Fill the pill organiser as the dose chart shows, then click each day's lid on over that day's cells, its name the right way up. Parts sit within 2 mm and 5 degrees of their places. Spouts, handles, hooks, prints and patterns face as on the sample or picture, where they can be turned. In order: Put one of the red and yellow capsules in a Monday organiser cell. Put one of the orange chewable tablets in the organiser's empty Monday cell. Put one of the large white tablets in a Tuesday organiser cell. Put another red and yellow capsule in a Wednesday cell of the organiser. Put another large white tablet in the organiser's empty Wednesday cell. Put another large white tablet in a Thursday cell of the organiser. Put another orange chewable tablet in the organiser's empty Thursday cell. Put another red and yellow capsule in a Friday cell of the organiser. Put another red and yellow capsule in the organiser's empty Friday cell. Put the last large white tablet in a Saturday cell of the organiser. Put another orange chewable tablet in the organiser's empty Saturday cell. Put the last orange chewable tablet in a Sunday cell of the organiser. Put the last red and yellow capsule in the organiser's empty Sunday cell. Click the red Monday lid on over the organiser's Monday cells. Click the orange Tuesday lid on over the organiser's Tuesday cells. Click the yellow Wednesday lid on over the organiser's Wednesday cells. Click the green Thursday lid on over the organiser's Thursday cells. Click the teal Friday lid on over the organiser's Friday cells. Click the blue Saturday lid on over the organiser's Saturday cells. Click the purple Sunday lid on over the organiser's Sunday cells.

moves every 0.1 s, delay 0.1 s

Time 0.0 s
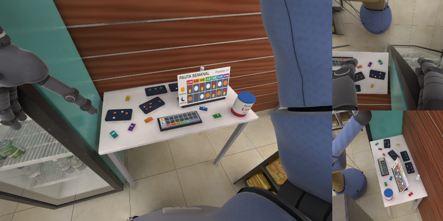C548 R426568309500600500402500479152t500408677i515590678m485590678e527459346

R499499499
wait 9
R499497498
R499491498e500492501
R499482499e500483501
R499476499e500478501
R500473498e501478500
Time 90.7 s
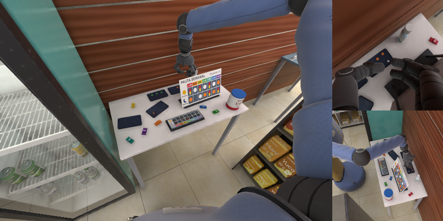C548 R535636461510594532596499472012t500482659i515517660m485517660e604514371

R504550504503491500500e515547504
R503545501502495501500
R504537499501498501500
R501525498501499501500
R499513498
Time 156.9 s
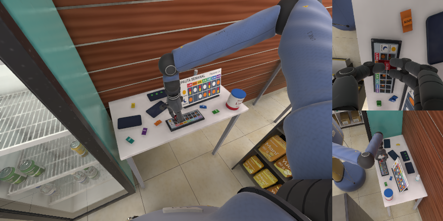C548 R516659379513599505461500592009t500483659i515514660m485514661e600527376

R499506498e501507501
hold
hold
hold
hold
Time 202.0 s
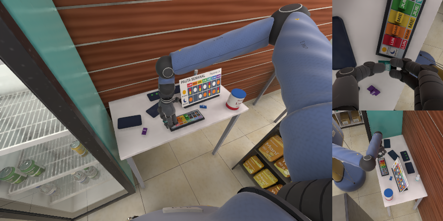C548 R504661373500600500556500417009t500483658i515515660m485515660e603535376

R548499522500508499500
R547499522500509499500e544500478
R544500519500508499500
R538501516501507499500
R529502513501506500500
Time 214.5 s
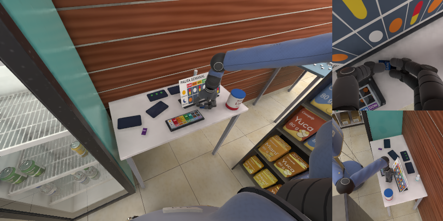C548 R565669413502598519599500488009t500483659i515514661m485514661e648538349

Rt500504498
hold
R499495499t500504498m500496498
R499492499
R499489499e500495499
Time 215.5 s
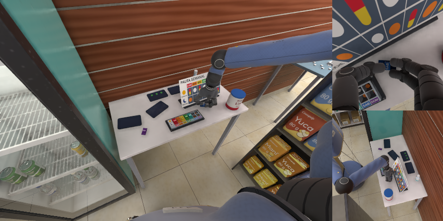C548 R565665413503598519599500488009t500483658i515514660m485514660e648535349

hold
R496494494500506500500
R491490489500513500500
R483489483500522500500e488503511
R478490477500530500500
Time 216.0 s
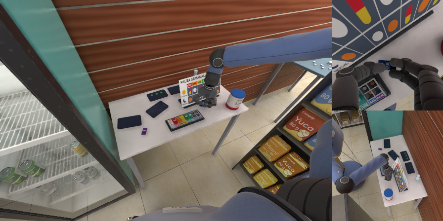C548 R563662410505598518597500474009t500483658i515514660m485514660e647534350

R476493475500534499500
R475495474500536499500
R475497475500535500500e469490521
R477499476499533500500e465478520
R482500481499527500500e469481516
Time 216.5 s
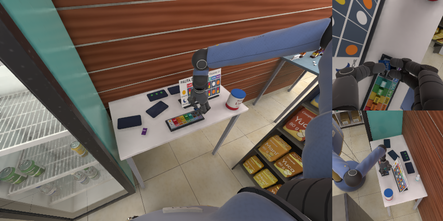C548 R551660397515598513562501422009t500483658i515514660m485514660e634533360

R487503486500519500500e479496511
R493507490500512500500
R497507495
R498504498
R499500499500500500500
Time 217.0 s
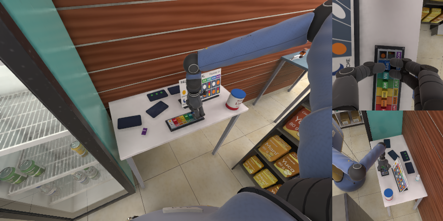C548 R546663391518598508540500408009t500483658i515514660m485514660e624529366

hold
R499498499
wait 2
R499501499500501500500
R498502499
R498502499
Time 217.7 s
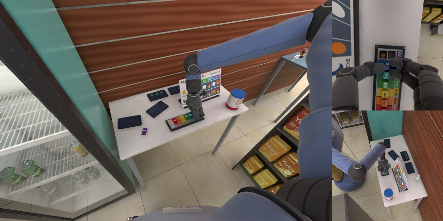C548 R546664391518598508539500408009t500483658i515514660m485514660e623529366

R498502500t500503499i500497499m500497499
Rt500501500i500499500m500499500
Rt500499500i500501500m500501500
Rt500498500i500503500m500503501
Rt500496500i500504500m500504501
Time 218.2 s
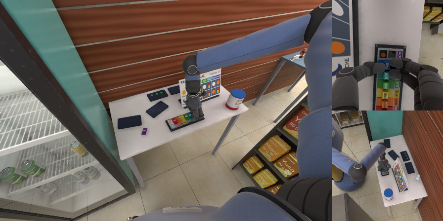C548 R545665392517598508539500408009t500483658i515514660m485514659e623530367

Ri500504500m500504501
Rm500503500
Ri500502500m500503500
R500498499499500501500
R500498500496500509500m500501500
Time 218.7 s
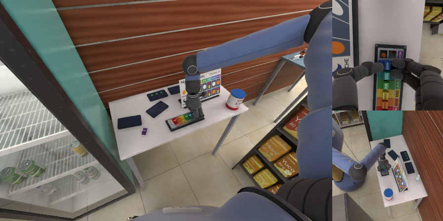C548 R545665392518598508539500408017t500479658i515519660m485519660e623530367

R501498500493500517500i500501500
R502501499494500514500
R500505499
R497507500
R498507500e499503501
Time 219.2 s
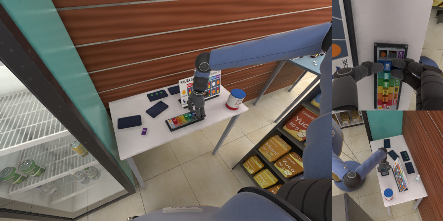C548 R545666392500600500539500408018t500479658i515520660m485520660e635535359

R500510499i500500501
R500512498t500499502m500500502
R500513498t500500501i500501501m500500501
R500514499t500502501i500499501m500499501
Rt500504500i500498501m500498501
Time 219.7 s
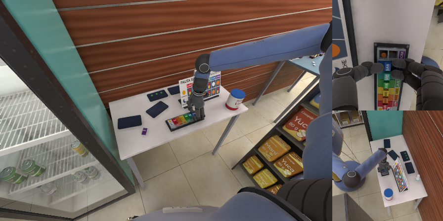C548 R545667393500600500539500408018t500479656i515520658m485520658e636535360

R500513498
hold
hold
R500506498
R500499498501500500500
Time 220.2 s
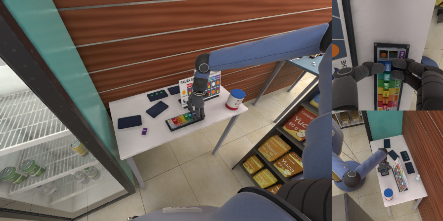C548 R545667393500600499539499408016t500482655i515520657m485519657e636535360

R500493499
R498488498
R492486495501501500500t500499500i500501500m500500501
R484488492500503500500t500496502i500502501m500503501
R471492488500506500500t500494502i500504501m500504501e479495513
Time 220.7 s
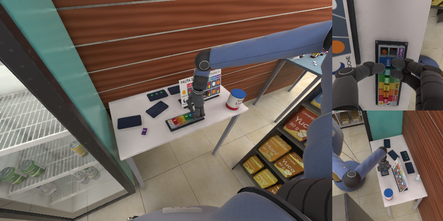C548 R543663391500600500538500408014t500482657i515519659m485518659e636534358

R460495485500508500500
R453497483500509500500
R451498481500509500500
R451499481500509500500e458502522
R452500481500510500500e458501520
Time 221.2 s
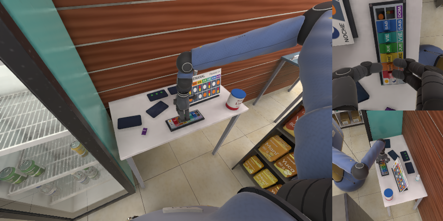C548 R520661383500600500523500403022t500477658i515522660m485522660e620532369

R451500480500510500500e457504519
R451501480500509500500e456507518
R451501482500509501500e456505515
R452503481500510501500
R452502481500510500500
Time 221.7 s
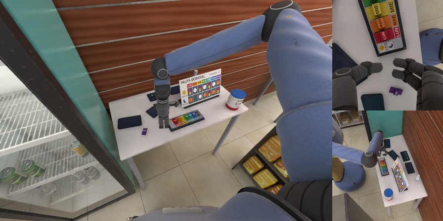C548 R494662373501600500505500400023t500477658i515522660m485522660e594533379

R452502482500509500500
R456505483500508501500
R461506484500507501500e464510506
R471505488500506501500e470507503
R479504491500504500500
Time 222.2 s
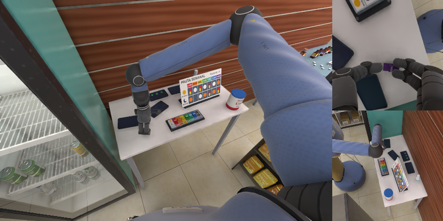C548 R471665364501600500489500401023t500477658i515522660m485522660e569538384

R489504495
R496502498
R499501499500500501500
hold
hold
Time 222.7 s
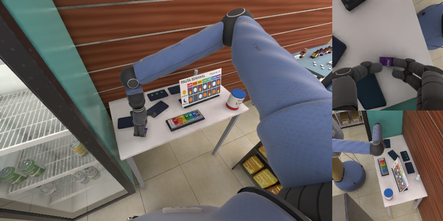C548 R467667363500600500486500401023t500477658i515522660m485522660e563539385

hold
R502499498
R504500497
R504503498
R501505499
R499505499
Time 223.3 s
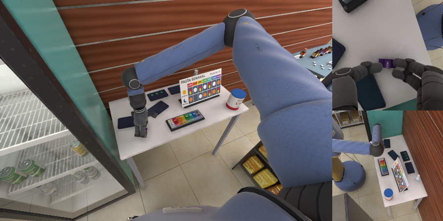C548 R468667363500600500486500401023t500477658i515522660m485522660e564540385

R499503499
R500501499
R500500499
Rt500506500i500496500m500496500
Ri500495500m500495500
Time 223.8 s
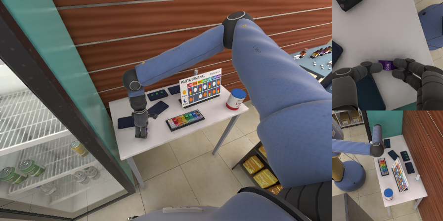C548 R468669363500600500486500401023t500477658i515522660m485522660e564542385

Rt500506500m500495500
Ri500495500m500495500
Rt500503500i500495500m500495500
Rt500498500i500501500m500499500
Rt500500499i500500499m500499499
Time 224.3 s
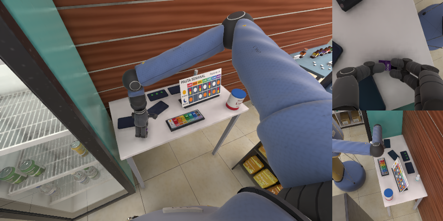C548 R468669363500600500486500401010t500483659i515516660m485515661e564542385

Rt500502497i500498498m500498498
R499499499t500504497i500497498
R499495499t500502499i500498499m500499499
R499492499t500502500i500498500m500498500
R500490499
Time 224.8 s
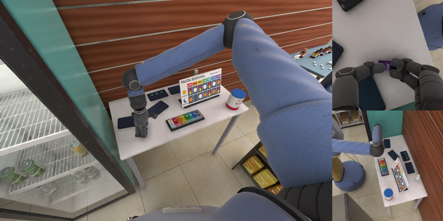C548 R468668362500600500486500401010t500483658i515516659m485515660e564541385

R500489499t500503499m500498499
R499491499i500497499m500497499
hold
R499498499t500503499
Rt500504499
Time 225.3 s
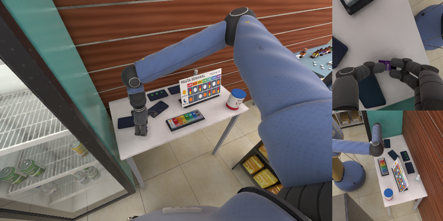C548 R468665363500600500486500401010t500483658i515515660m485515660e565539385

hold
Rt500504498i500496498m500496498
R500498499
R506495501500499500500
R515491505500497500500
R530490510500495500500t500504498e533490495
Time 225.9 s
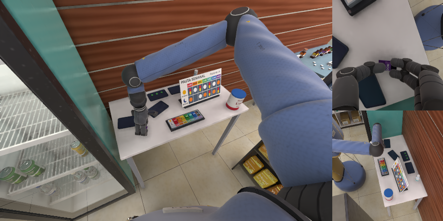C548 R470664363500600500487500401009t500484658i515516660m485515660e566538385

R542491515500492500500e547489493
R548492518500491500500e553492490
R550494518500490499500e554493488
R551495519500490499500e554495485
R550494520500490499500e552496484
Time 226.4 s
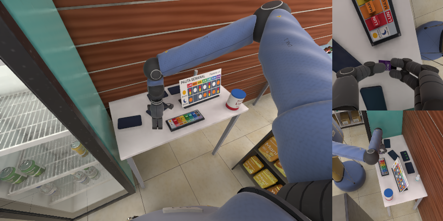C548 R492661371500600500502500400009t500484658i515516660m485515660e590533380

R551496518500490499500e551498482
R551497519500491500500e550498479
R551498519500491500500e549500477
R551497519501490499500e545500477
R551499518501490499500e543501476
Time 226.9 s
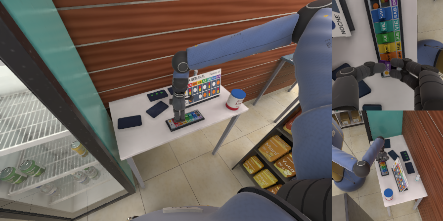C548 R520659382499600499520499402009t500484658i515516660m485515660e618531369

R550500519500490499500e541503476
R546501517500491499500e535504478
R540503514501493499500e528503481
R530505511501494499500
R520506507500496499500
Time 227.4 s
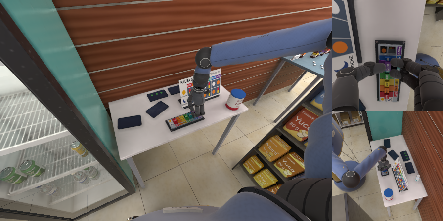C548 R546661392500600500537500407009t500484658i515516660m485515660e638532357

R511507504500498500500
R504506501
R500503499
R499500499501500499500
hold
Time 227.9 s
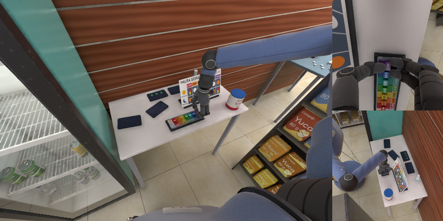C548 R552664394500600499541500409009t500484658i515516660m485515660e641534354

hold
hold
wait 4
R498500498
R497501498
R497502499500499500500
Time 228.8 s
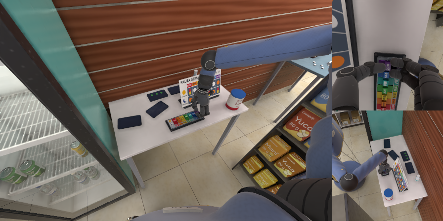C548 R552665394500600500541500409009t500484658i515516660m485515660e641534355

R498502500t500503499
Rt500501500i500499500m500499500
Rt500499500i500501500m500501500
Rt500498499i500503500m500502500
R499500499t500497500i500504500m500504501
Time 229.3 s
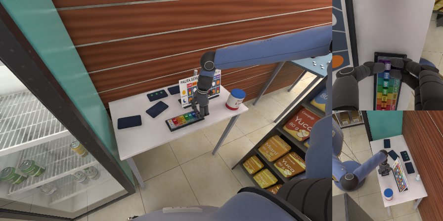C548 R551666395500600500541500409011t500483659i515516660m485515660e640535356

Rt500497500i500504500m500504501
Ri500502500
Rt500498500m500503500
Rt500499500
R499500499500502500500
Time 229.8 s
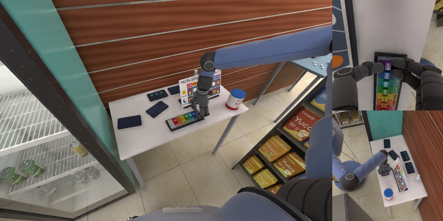C548 R551666394500600500541500409018t500479658i515520660m485520660e640535356

R499502499
R500504499500501500500
R500507499500501500500m500500501
R500510499
R500512499
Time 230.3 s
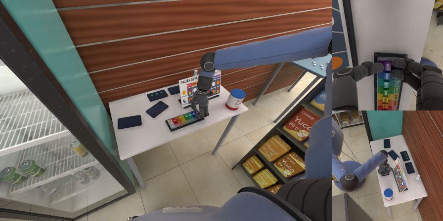C548 R551667395500600500539500408019t500479657i515520659m485520659e641536356

R500513499i500501502m500501502
R500514498t500501501i500500501m500500501
Rt500503500i500498501m500498501
R500513498t500504500i500497501m500497501
hold
hold
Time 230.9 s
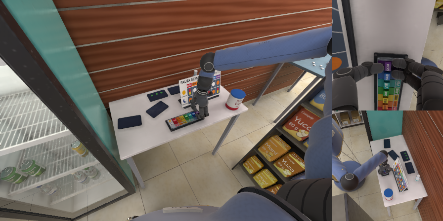C548 R551667396500600500539500408017t500480656i515520657m485520657e640537357

R500506499e500501500
R500499499
R499493499
R499487498
R499481497t500496501i500504501m500503501
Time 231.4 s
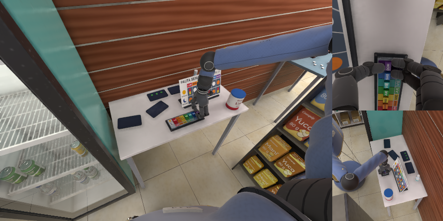C548 R551666395500600499539499408013t500482656i515518659m485518659e640535356

R498477497t500487503i500512502m500512502
R496468497t500482503i500517502m500516502
R493460497t500485502i500514502m500514502e500481496
R489460495t500492501m500508501e497479498
R486463494e495483500
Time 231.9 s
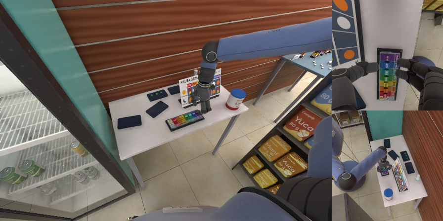C548 R550652394500600500539500408044t500466660i515532661m485532661e642528353

R487472494m500501500e495488501
R490481495e496492501
R493491496
R496497498
hold
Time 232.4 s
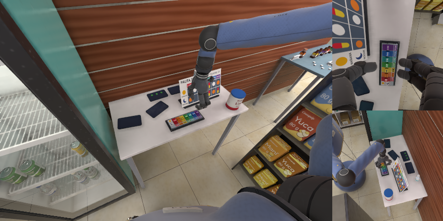C548 R544639391500600500539500408050t500463660i515535662m485535661e639521354

hold
hold
hold
hold
hold
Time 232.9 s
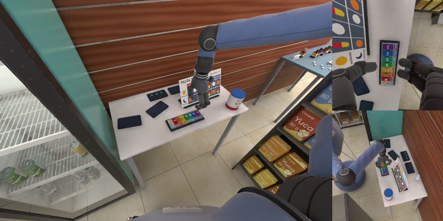C548 R544639391500600500539500408050t500463660i515535662m485535661e639521354

hold
hold
hold
hold
hold
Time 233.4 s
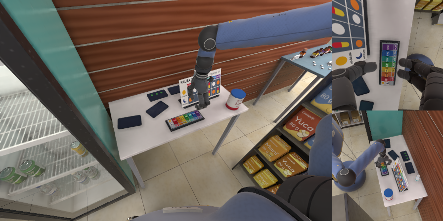C548 R544639391500600500539500408050t500463660i515535662m485535661e639521354

done
